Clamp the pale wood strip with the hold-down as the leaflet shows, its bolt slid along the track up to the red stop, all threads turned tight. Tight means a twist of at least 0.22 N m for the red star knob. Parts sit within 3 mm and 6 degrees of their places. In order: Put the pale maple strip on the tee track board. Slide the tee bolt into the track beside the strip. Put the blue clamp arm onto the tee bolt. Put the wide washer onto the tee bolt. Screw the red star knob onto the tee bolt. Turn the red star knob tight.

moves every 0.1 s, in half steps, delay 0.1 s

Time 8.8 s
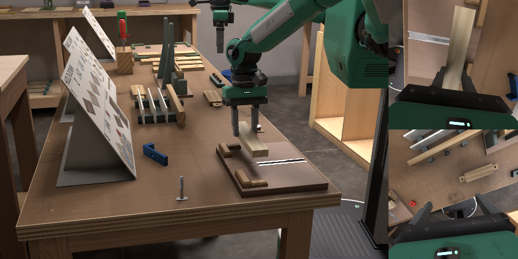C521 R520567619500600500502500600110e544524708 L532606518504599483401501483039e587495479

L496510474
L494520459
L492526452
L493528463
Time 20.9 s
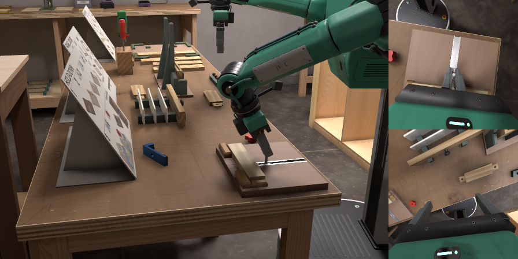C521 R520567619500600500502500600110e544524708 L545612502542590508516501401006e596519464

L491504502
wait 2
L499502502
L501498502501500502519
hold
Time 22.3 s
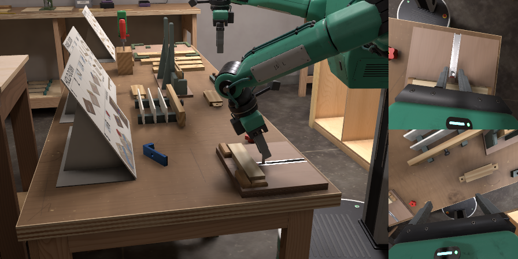C521 R520567619500600500502500600110e544524708 L544611502542590508516502401025e596518464

L484412504499496504540
L458414512498492508540
L430428521496486514540
L409448526495482517540
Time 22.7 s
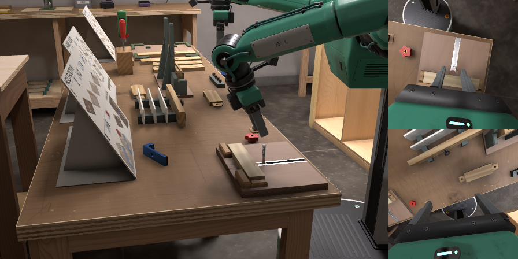C521 R520567619500600500502500600110e544524708 L537593503537593509520502402060e597511466

L400464527494480521540
L395470528492478523522
L395470528492478523500
L395472528490478522500
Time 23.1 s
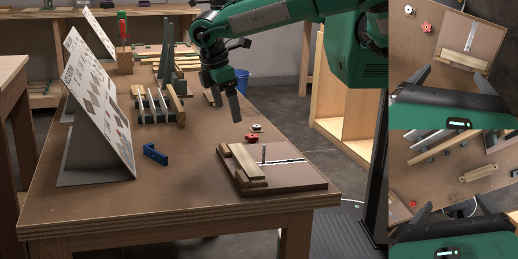C521 R520567619500600500502500600110e544524708 L517586508523597509533501406110e588506473

L394470526490478522500
L396470526488478522500
L396470526488478522500
L400472526486480521500
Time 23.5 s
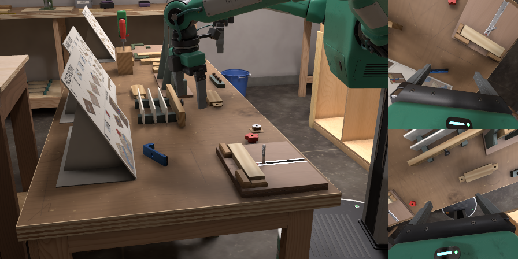C521 R520567619500600500502500600110e544524708 L494579513507600504548500413110e576500484

L408474521487480519500
L429478517490484516500
L456486511493490511500
L480492505
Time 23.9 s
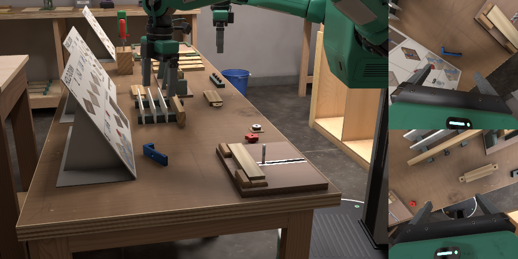C521 R520567619500600500502500600110e544524708 L474574518494600495560500420110e565498496

hold
hold
hold
R501500502
R501506502e500508500 L504504501e494506509
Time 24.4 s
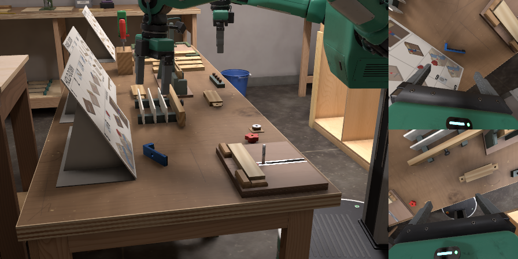C521 R520567619500600500502500600110e544524708 L471573518492599494562500421110e564498498

R501518502e500520500 L504516501e494518509
R503530503e500534500 L502530501e494536507
R501540502e500544500 L501542502e493548504
R502550501e498550499 L501550502e493552502
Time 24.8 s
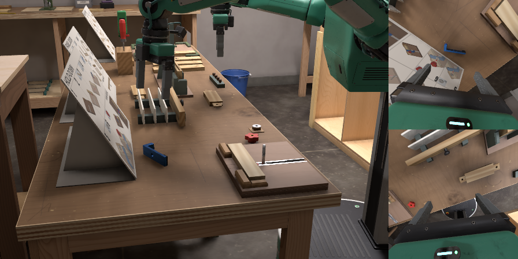C521 R520571619500600500502500600110e544528708 L471577518492599494562500421110e564501499

R502550501e498550499 L504548501e493550502
R503546503e498548499 L504544501e493548504
R503540503e500546500 L501538502e493546504
R501538502e498544499 L501538502e493546504
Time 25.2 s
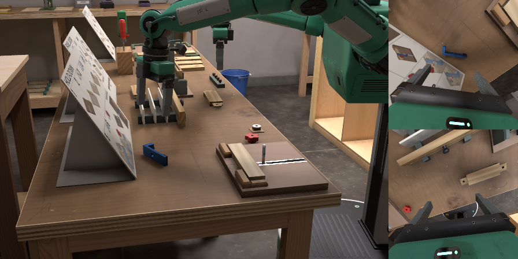C521 R520582619500600500502500600110e544538708 L472589518492599494562500421110e563511499

R501538502e498542499 L503538503e495544505
R502538501e500542500 L504536501e495544505
R502540501e501544498 L501538502e495546505
R501540502e498544499 L501538502e493548504
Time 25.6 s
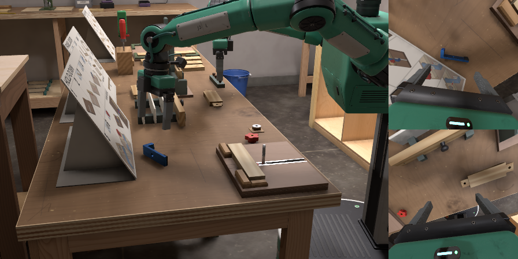C521 R520592619500600500502500600110e544549708 L472598518492599494562500421110e563522499

R501538502e500544500 L501538502e493546504
R503538503e500544500 L502538501e495546503
R504534501e501542498 L502532501e495544505
R502522501e501532498 L504520501e497536505
